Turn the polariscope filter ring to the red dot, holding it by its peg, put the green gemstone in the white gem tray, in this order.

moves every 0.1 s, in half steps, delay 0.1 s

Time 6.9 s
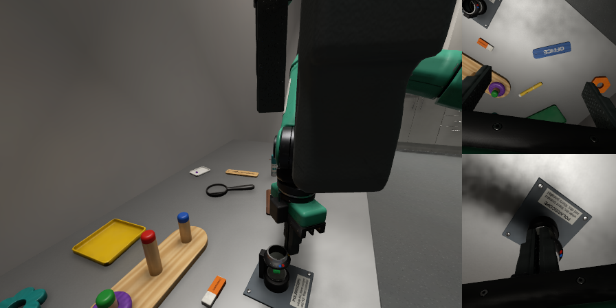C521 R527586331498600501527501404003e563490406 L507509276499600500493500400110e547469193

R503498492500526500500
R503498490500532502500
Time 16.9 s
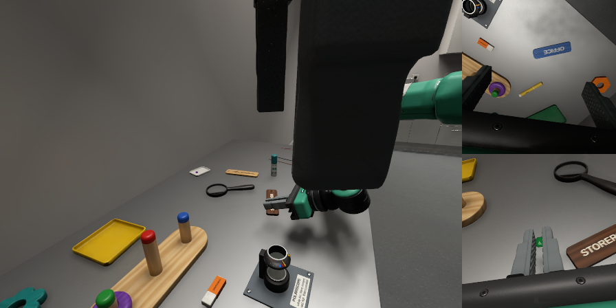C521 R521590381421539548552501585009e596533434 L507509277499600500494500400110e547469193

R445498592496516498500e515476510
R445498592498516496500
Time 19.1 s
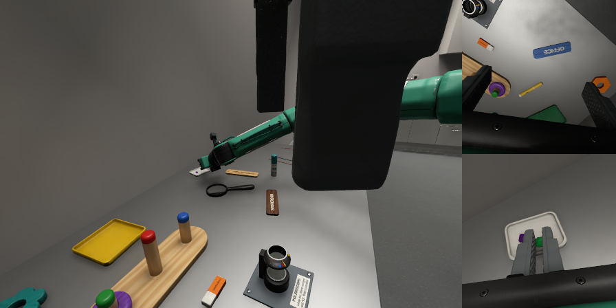C521 R467596470451550572583500556009e580531425 L507509277499600500493500400110e547468193

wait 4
R498500504
R494506513
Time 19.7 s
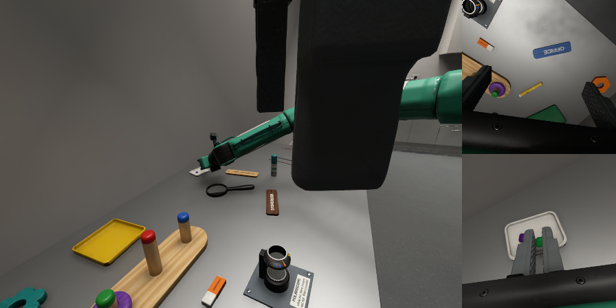C521 R467596470451550572583500556009e580531425 L507509277499600500493500400110e547468193

R489512523
R487516529
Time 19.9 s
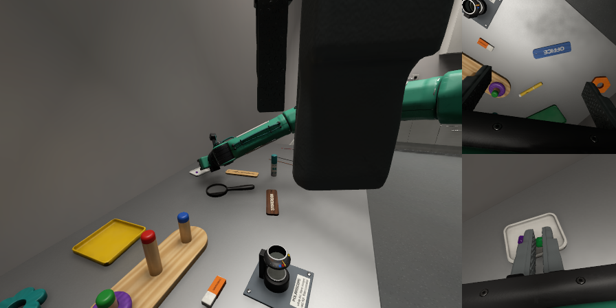C521 R467597472452550572583500556009e579532424 L507509277499600500493500400110e547468193

R490516519
R497514506
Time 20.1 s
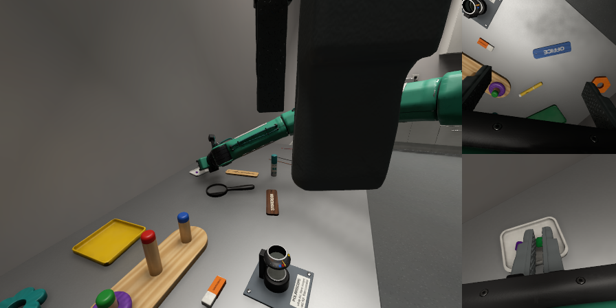C521 R465599475452550572583500556009e576534422 L507509277499600500493500400110e547468193

R502506500
R502500498
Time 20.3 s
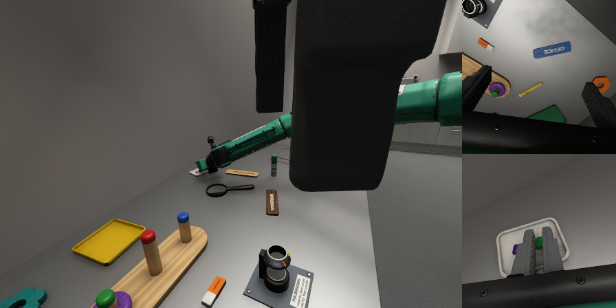C521 R464601476452550572583500556009e575536420 L507509277500600500493500400110e547468193

hold
hold
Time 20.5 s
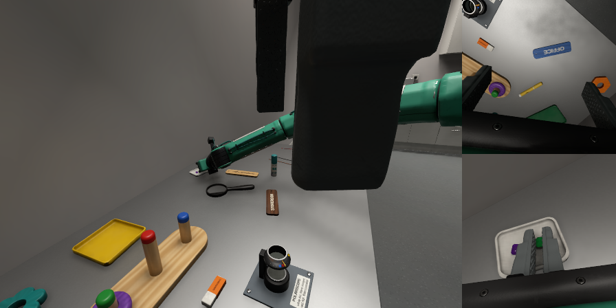C521 R464602476451550572583500556009e575536420 L507509277499600500493500400110e547468193

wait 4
R504496498
hold
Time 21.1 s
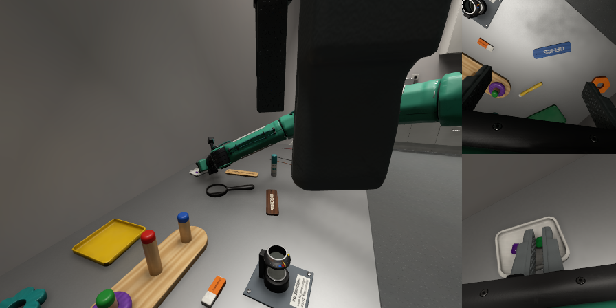C521 R464602476451550572583500556009e575536420 L507509277499600500493500400110e547468193

hold
hold
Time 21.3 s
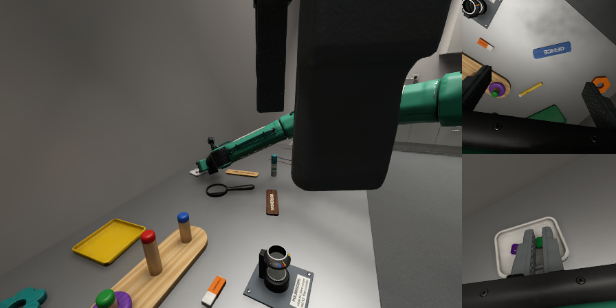C521 R464602476452550572583500556009e575536420 L507509277499600500493500400110e547468193

R502496496500500500507
hold
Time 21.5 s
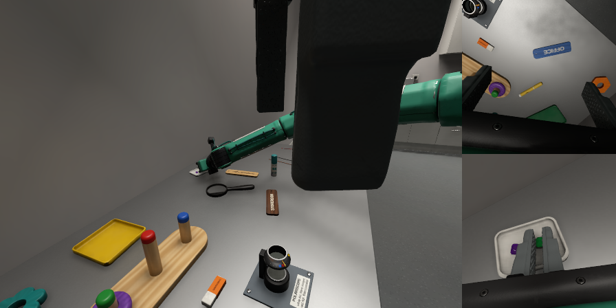C521 R464602476452550572583500556011e575536420 L507509277499600500493500400110e547468193

hold
hold
